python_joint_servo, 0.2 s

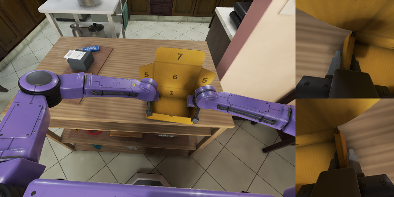R joints 80 56 79 114 -106 -77 96, 514 -209 842, 42 -3 -91, -9 -100 -1, 22. L joints 88 21 71 95 -98 -74 101, 538 17 842, 41 -5 -91, -10 -100 1, 22. Torso joints 748. Base. Head 3 55. Camera 111 6 1454, 58 3 -82, 6 -100 0
right.servo_j([1.393, 0.975, 1.371, 1.992, -1.853, -1.347, 1.678])
right.gripper.move(0.022)
left.servo_j([1.537, 0.363, 1.232, 1.660, -1.716, -1.295, 1.761])
left.gripper.move(0.022)
torso.move(0.748)
base.move(0.000, 0.000, 0.000)
head.move(0.059, 0.964)

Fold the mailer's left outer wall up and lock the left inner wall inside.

right.servo_j([1.410, 0.986, 1.367, 2.023, -1.888, -1.367, 1.710])
right.gripper.move(0.034)
left.servo_j([1.558, 0.368, 1.222, 1.697, -1.758, -1.321, 1.823])
left.gripper.move(0.034)
torso.move(0.745)
